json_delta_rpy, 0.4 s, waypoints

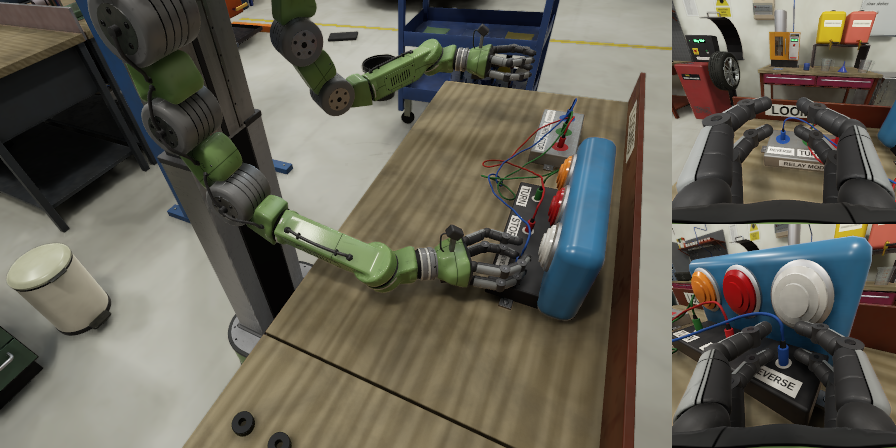R 650 -55 932, 86 51 -2, 51 -86 1, 24, tips 18 -21 147, 18 20 146, -18 20 147, -18 -20 147. L 538 515 1040, 99 12 -1, 12 -99 0, 27, tips 18 21 147, 18 -22 147, -18 -21 147, -18 21 147. Base. Camera 651 -608 1513, -42 59 -69, 87 48 -11

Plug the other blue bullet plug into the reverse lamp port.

{"right": {"position": {"x": -28.1, "y": -17.2, "z": 11.7}, "rotation": {"roll": 0.1, "pitch": 0.0, "yaw": 0.0}, "grip": 0.21, "thumb": {"thumb_x": -0.2, "thumb_y": -1.3, "thumb_z": 0.4}, "index": {"index_x": 0.0, "index_y": 1.1, "index_z": 0.5}, "middle": {"middle_x": 0.0, "middle_y": 0.9, "middle_z": 0.2}, "ring": {"ring_x": 0.0, "ring_y": -1.0, "ring_z": 0.0}}, "left": {"position": {"x": -0.7, "y": -0.2, "z": 0.4}, "thumb": {"thumb_x": 0.0, "thumb_y": 0.2, "thumb_z": 0.1}, "index": {"index_x": 0.0, "index_y": 0.2, "index_z": -0.1}, "middle": {"middle_x": 0.0, "middle_y": -0.3, "middle_z": -0.1}, "ring": {"ring_x": 0.0, "ring_y": 0.5, "ring_z": -0.1}}}
